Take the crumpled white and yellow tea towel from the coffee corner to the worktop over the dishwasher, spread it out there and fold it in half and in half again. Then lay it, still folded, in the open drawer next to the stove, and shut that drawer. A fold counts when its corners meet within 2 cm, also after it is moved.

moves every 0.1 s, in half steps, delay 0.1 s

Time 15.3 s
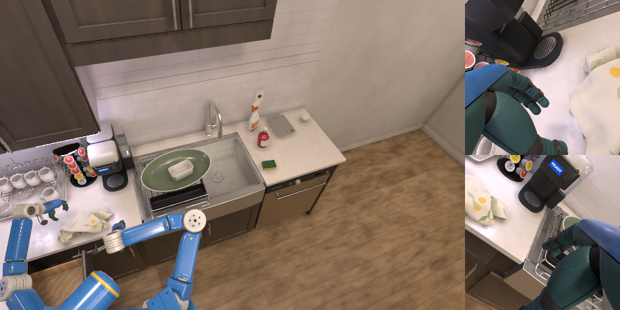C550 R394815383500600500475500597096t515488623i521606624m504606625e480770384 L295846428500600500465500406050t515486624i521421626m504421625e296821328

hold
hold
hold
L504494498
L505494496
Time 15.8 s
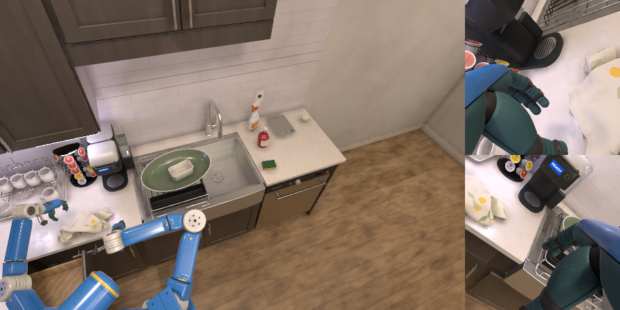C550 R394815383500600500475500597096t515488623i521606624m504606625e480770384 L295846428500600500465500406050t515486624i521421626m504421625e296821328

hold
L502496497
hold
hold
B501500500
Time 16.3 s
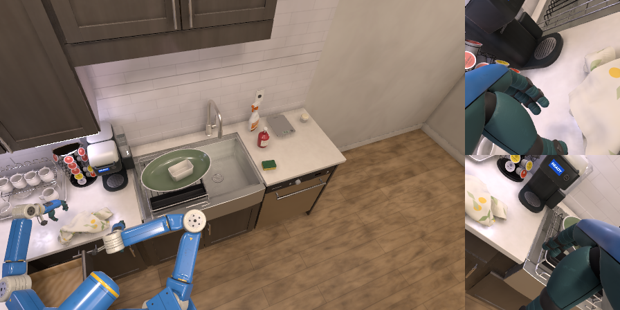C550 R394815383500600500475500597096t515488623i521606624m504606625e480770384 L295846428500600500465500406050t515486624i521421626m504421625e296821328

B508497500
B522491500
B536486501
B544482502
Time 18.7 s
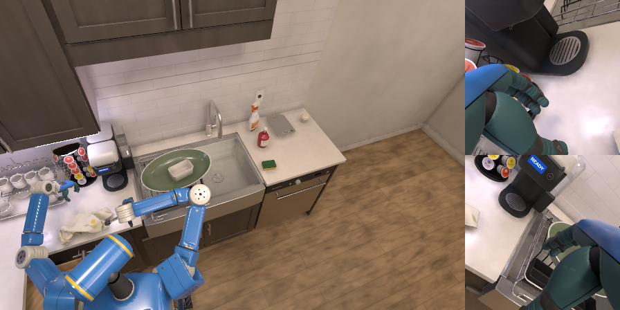C550 R397815414500600500475500597096t515488623i521606624m504606625e484770416 L300848458500600492474492404051t515486625i521420626m504420625e300820360

L517514489480478501500
L517514489480478501500
L515514491480478501500
L515512491480478501500
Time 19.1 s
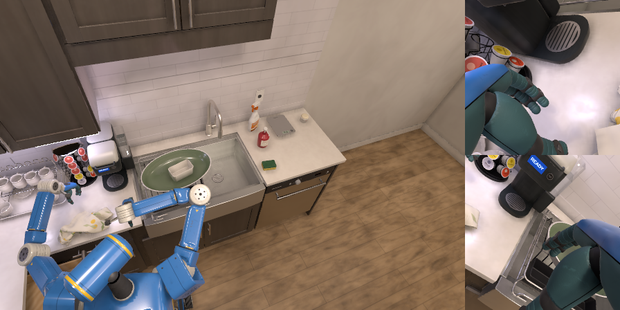C550 R397815414500600500475500597096t515488623i521606624m504606625e484770416 L303851455502598479489479403051t515486625i521420626m504420625e301820363

L517514489480476501500
L517516489480476501500
L515514491480478501500
L514514490480478501500
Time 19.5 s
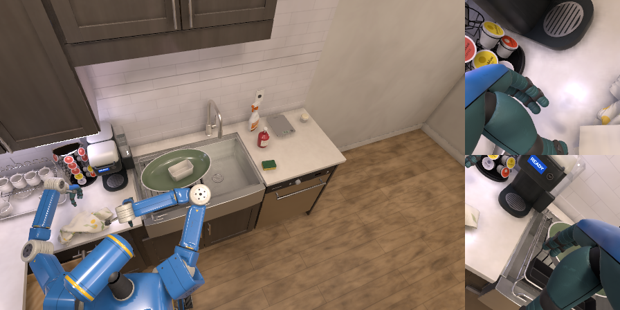C550 R397815414500600500475500597096t515488623i521606624m504606625e484770416 L306854453506594466505466406051t515486625i521420626m504420625e304819366

L515516488480478501500
L514514490481478500500
L514512490481478500500
L511510490484482502500
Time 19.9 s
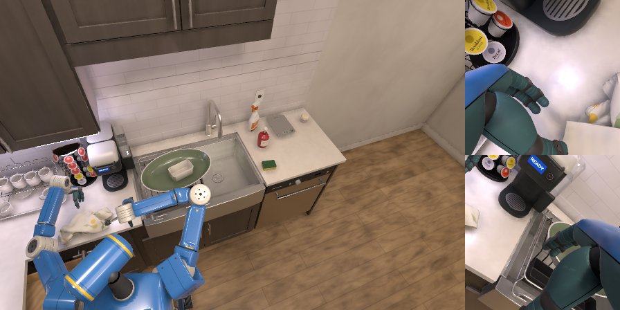C550 R397815414500600500475500597096t515488623i521606624m504606625e484770416 L308858451512588454519453414051t515486625i521420626m504420625e308818370

L510506492490488501500
L508502496494494501500
hold
hold
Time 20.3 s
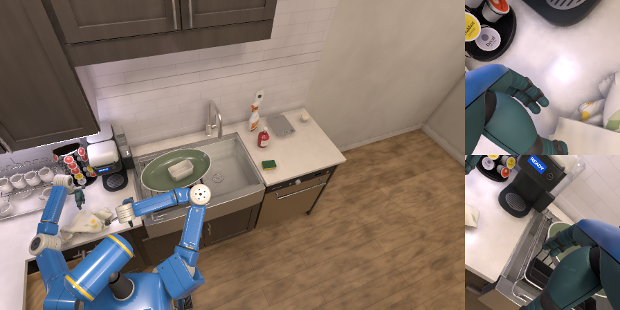C550 R398815414500600500475500597096t515488623i521606624m504606625e484770416 L310860450516585450525447419051t515486625i521420626m504420625e310818373

L502496497500500500500
hold
L502506497
L504522493
L507538490
L508546488
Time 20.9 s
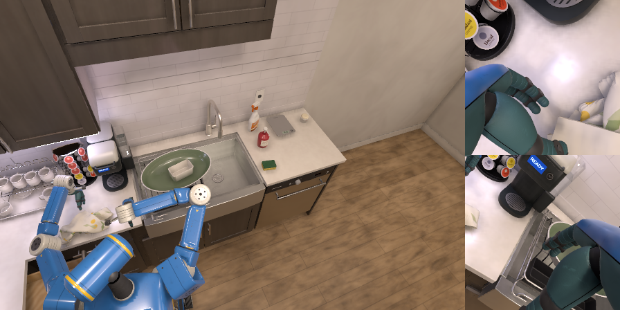C550 R398815414500600500475500597096t515488623i521606624m504606625e484770416 L310862450516585449526447419051t515486625i521420626m504420625e310819372

L509546487
L507538486
L507526483
L508510477
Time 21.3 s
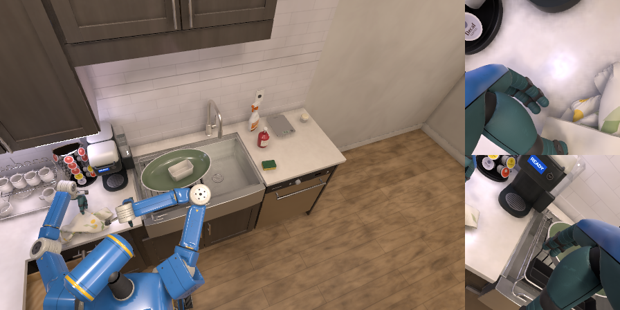C550 R398815415500600500475500597096t515488623i521606624m504606625e484770416 L311871448516585449526447419051t515486625i521420626m504420625e309825369

L508500474
L509494472
L507494478
hold
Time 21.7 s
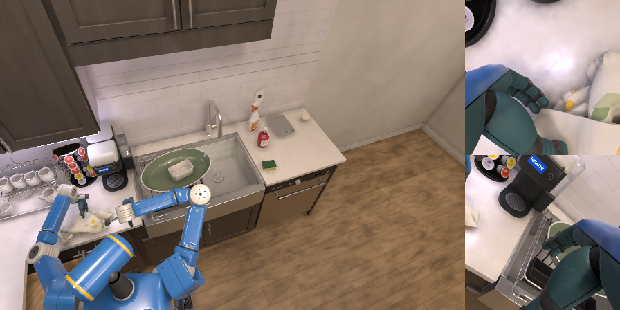C550 R398815414500600500475500597096t515488623i521606624m504606625e484770416 L312873443515585450526447419051t515486625i521420626m504420625e306827365

hold
L503496499
hold
Lt500495500i500505500m500505500
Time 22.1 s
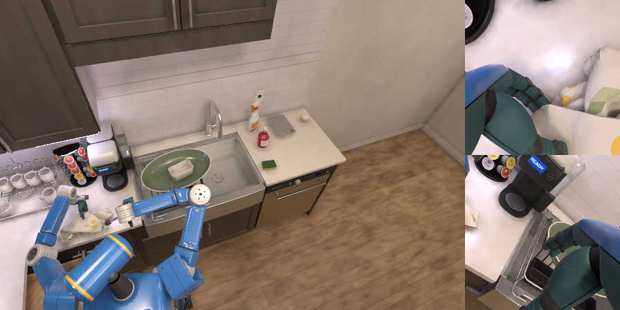C550 R398815415500600500475500597096t515488623i521606624m504606625e484770416 L313873442516585449526447419051t515486625i521420626m504420625e306828364

L503494499
L502492501t500495500i500505500m500505500
L501490503t500496500i500506500m500505500
L499492504t500496500i500506500m500505500
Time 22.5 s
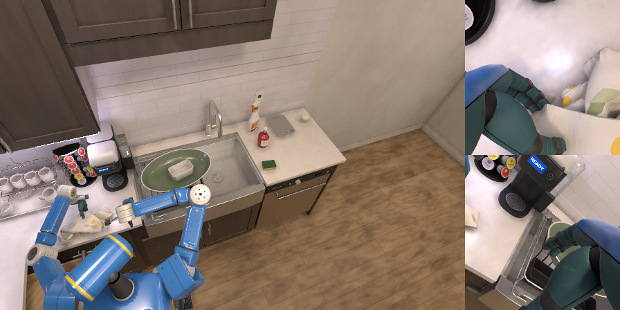C550 R398815414500600500475500597096t515488623i521606624m504606625e484770416 L312872442516585449526447419042t515482625i521425626m504425625e306828364

L501492503t500496500i500506500m500505500
L501492503t500495500i500506500m500505500
L501490503t500495500i500506500m500505500
L501490503t500495500i500506500m500505500
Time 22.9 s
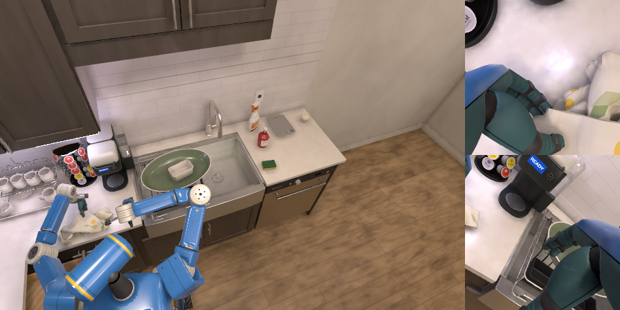C550 R398815414500600500475500597096t515488623i521606624m504606625e484770416 L312871443516585449525447419030t515477625i521432626m504431625e306827365

L502492501t500495500i500506500m500505500
L501492503t500495500i500506500m500505500
L501492503t500495500i500506500m500505500
L501490503t500495500i500506500m500505500
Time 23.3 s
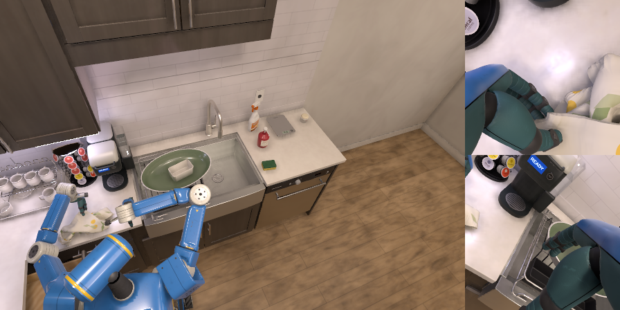C550 R398815414500600500475500597096t515488623i521606624m504606625e484770416 L312870444516585449526447419018t515471625i521440626m504437626e307826366

L502490501t500495500i500506500m500505500
L501492503t500494500i500507500m500506500
L501492503t500494500i500507500m500506500
L501492503t500494499i500508498m500506499
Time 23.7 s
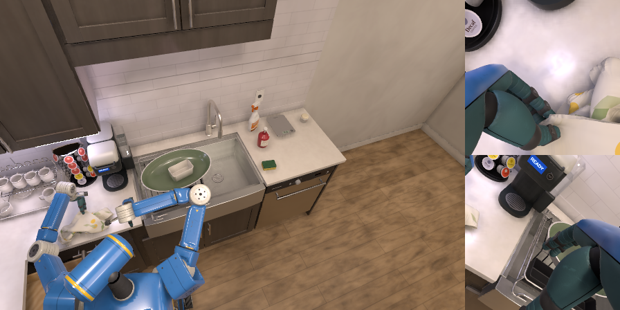C550 R398815414500600500475500597096t515488623i521606624m504606625e484770416 L312869445516585449526447419006t516466625i521446626m504443626e307825367

L502494501t500493499m500506499
L502496501t500497499m500506499
Li499503499
Lm500506499
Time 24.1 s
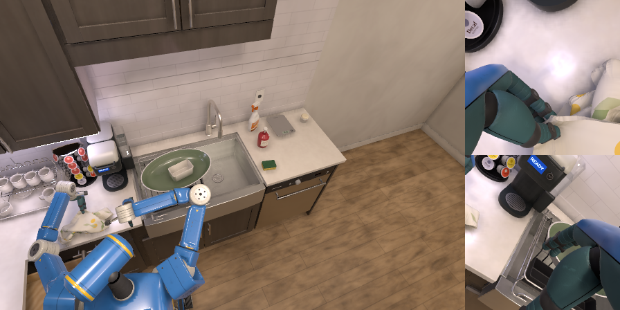C550 R398815414500600500475500597096t515488623i521606624m504606625e484770416 L311868446516585449526447419003t516466625i522448626m504448626e308825368

Lt501482494i498511496m500504497
Lt503468487i498520491m501508495
Lt505458478i497527485m501512492
Lm501512493
hold
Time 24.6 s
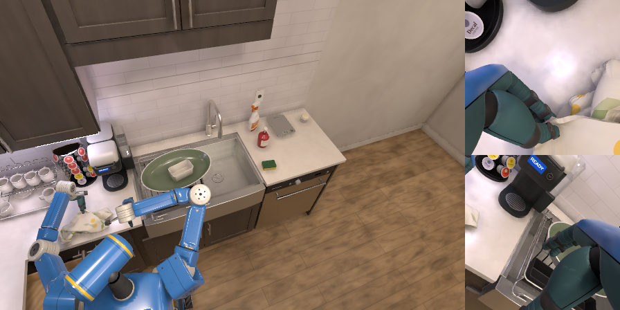C550 R398815414500600500475500597096t515488623i521606624m504606625e484770416 L311868446516585449526447419000t515464625i521449626m505449625e308824368

Lt505460479
hold
L503490495503502499500
L508476488508502503500
L510460481514504504500e470496469
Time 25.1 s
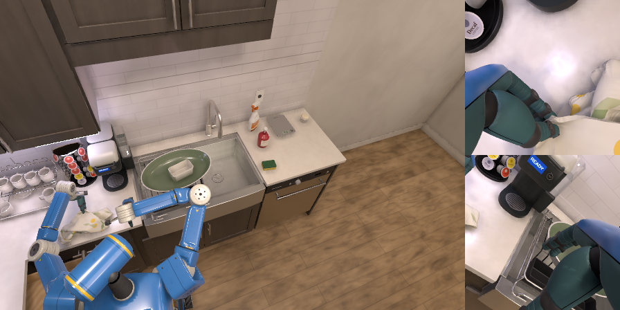C550 R398815415500600500475500597096t515488623i521606624m504606625e484770416 L311868446516585450525447419000t516464625i521449626m506449625e308824368

L511446476518506505500
L512446474518506505500
L510454478517504504500
L507468486511504502500
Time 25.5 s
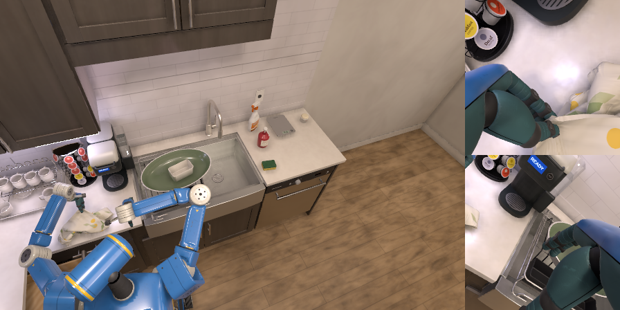C550 R398815414500600500475500597096t515488623i521606624m504606625e484770416 L313859442511591459524458412000t516463625i521448626m506449625e301824360

L504484493504502501500
L504494498
hold
hold
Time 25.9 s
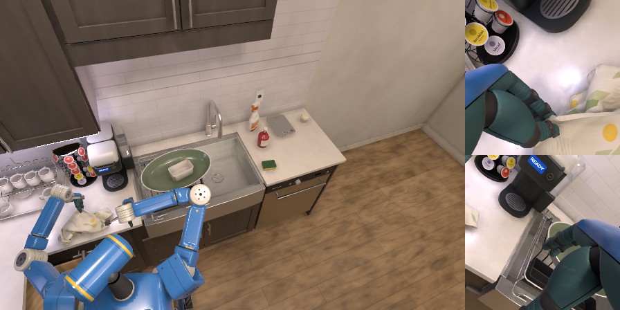C550 R398815414500600500475500597096t515488623i521606624m504606625e484770416 L314856441509593464523462410000t516463625i521448626m506449625e299824357

R514498500498498506500t500505501i500495501m500494500 L506480494504500501500
R527500503496494514500t500512501i500488501m500488500 L509460487509500504500
R542504506492490523500i500486501m500488500 L514438478516500505500
R554506509490488529500t500513500i500488500m500488500 L519422474520500506500
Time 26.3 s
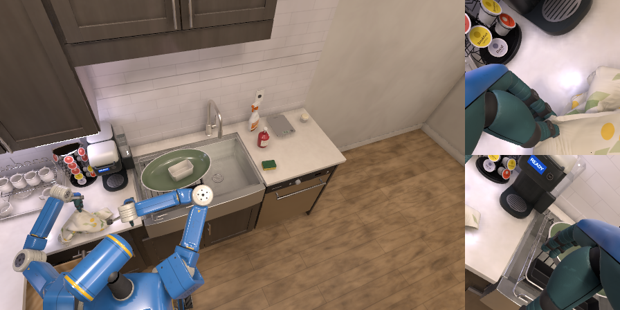C550 R399816415496600498473501596093t515493624i521600626m504601625e489772415 L314853440509594466523465409000t516463625i521448626m506449625e298823356

R560506511488488533500t500512500i500489500m500488500 L520412473523500505500
R560508511488488533500t500513500i500489500m500488500 L521410471523500505500
R554510509488488533500t500513500i500489500m500488500 L521410471522500507500
R551510510486486532500t500512500i500489500m500488500 L523408472523500505500
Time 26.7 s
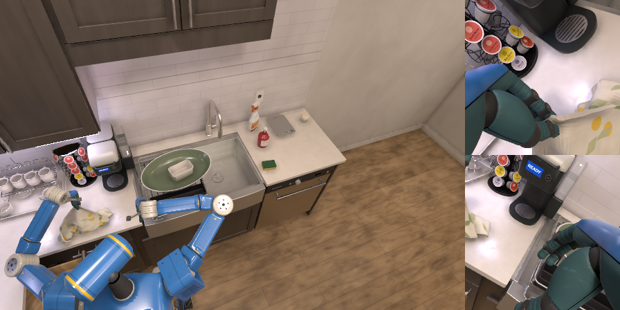C550 R409817417476596490465501594062t515508624i521584626m504586625e513781407 L317837436505598481524480405000t516463625i522448626m506449626e293819351

R548510510486486532500t500510500i500488500m500488500 L525406473523498505500
R544512510484488532500t500509500i500494500m500495500 L528406473524498506500
R542512509484488532500t500502500i500495500m500495500 L530404472524498506500
R539512509484488532500t500503500m500497500 L533404471524498506500
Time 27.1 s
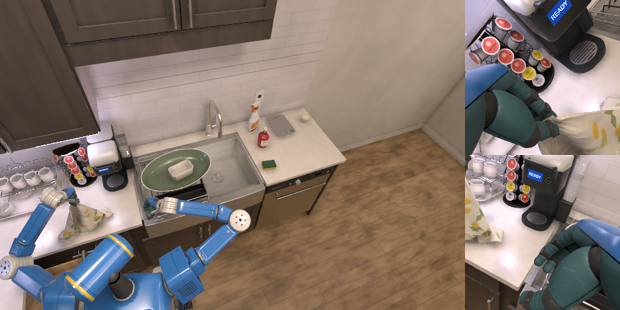C550 R418820419457587477456502590036t515521624i521571626m504572625e532785391 L322819431500600497526497403000t516463625i522448626m506448626e291814348

R536514511482488531500i500496499m500498499 L535404473524498506500e498454503
R534514510482488531500t501510498i500492498m500496499 L538404475526498508500e495436497
R533514512483488530500t500503500i500498500m500499500e510506478 L538400475526498508500e497436498
R529514510483488530500t500499500i500502500e512518482 L539400473524498506500m499514492e497434501
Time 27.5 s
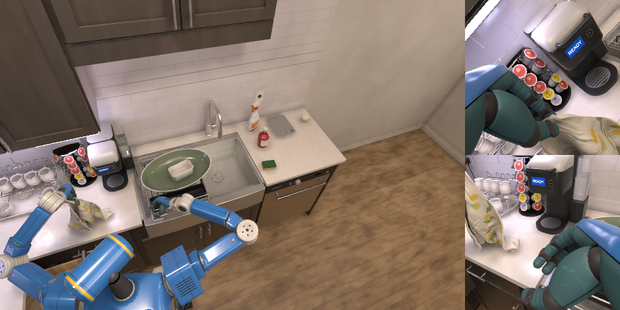C550 R425822420442572463448502586029t515525624i521567625m504569625e540785379 L329800427495599515527516405000t516463625i522448626m506448626e290804347

R526514508483488530500i500505501 L541398474524498506500e505432503
R522514507484490528500m500501500 L544398476524498506500e507424500
R516512505484490525500t500499500e507556504 L546398477524498506500e516424508
R512512503485490523500e504570508 L548400479524498506500e520422506
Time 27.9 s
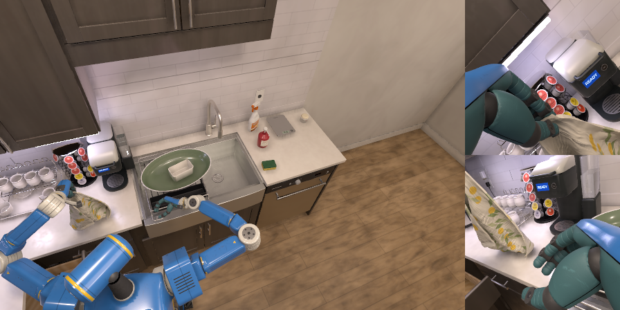C550 R430825422432555451442501581030t515524624i521569625m504569625e542790376 L337780423490594532527533410000t516462624i522448626m506448626e291790348

R506512502484492521500e502578508 L548400479522498507500e524422506
R503510502485492519500e497576508 L548398481522498507500e528416501
R500510500483492518500e495576508 L548400481522498507500e533424508
R500510500483494518500e491576506 L548400481522498507500e536424504
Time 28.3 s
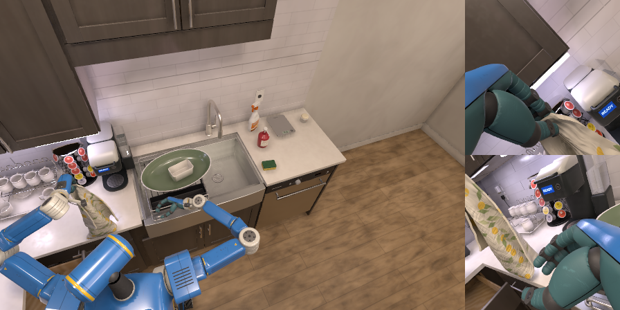C550 R431827423429538441437501577030t515524624i521569625m504569625e543804377 L346759420485588546526548416000t516462624i522448626m506448626e295774349

R499510502485494519500e488578504 L547400483520498506500e539432509
R499510502485494519500e483580503 L548400481523498505500e542432506
R497510501486492517500e480580501 L548404481522498507500e542434501
R498510499487494516500e478574500 L544408484520498506500e544442502
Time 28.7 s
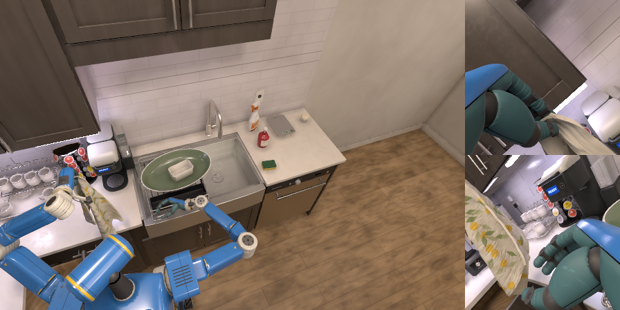C550 R431829424428522435433501574030t515524624i521569625m504569625e540820378 L356740417480579557525561425000t516462624i522447626m506448626e303760350

R498508499490496512500e481558500 L536426485517500504500e536458507
R498504499492496509500e484542499 L524448489512500503500
L510470492
R497500498 L501488496
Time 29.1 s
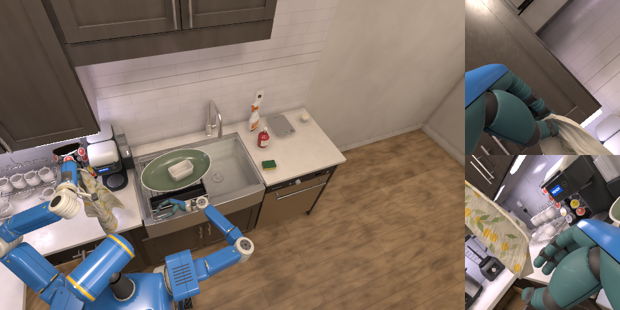C550 R431831424429510431430500572030t515524624i521569625m504569625e537832378 L364724415477572566524570432000t516462624i522447626m506448626e310750351

R497498498500500500500
hold
hold
hold
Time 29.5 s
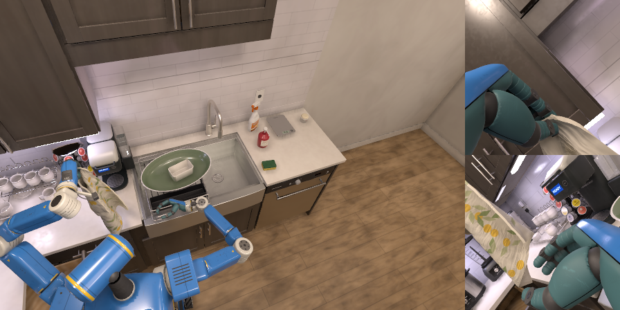C550 R431831424429509430430500571030t515524624i521569625m504569625e536833378 L364723415477571566524570433000t516462624i522447626m506448626e311749351

hold
R499494494 L494498494
R499492494
hold
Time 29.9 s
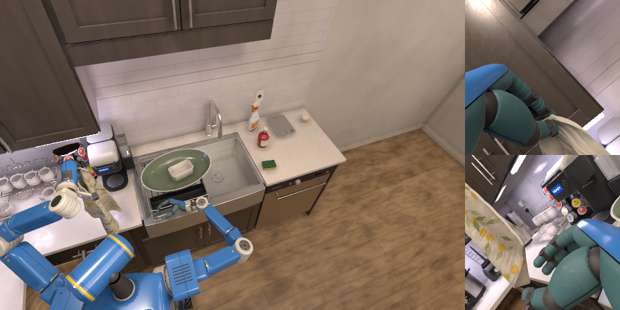C550 R431831424429509430430500571030t515524624i521569625m504569625e536833378 L364723415477571566523570433000t516462624i522447626m506448626e311750351

hold
hold
hold
hold
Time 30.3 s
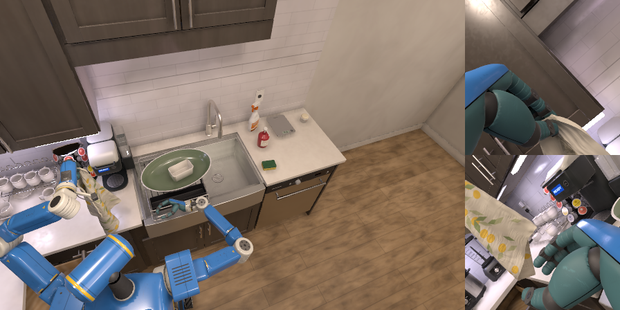C550 R431830423429509430430500571030t515524624i521569625m504569625e536833378 L364723415477571566523570433000t516462624i522447626m506448626e311750351

hold
hold
hold
hold
